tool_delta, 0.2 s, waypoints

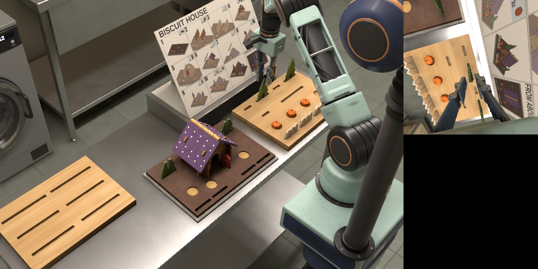R 217 1081 1385, 0 100 1, -71 -1 71, 26. Base. Camera 1196, 0 70 71, 100 0 0

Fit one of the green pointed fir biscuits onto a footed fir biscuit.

R500500507500500500500 B500500500
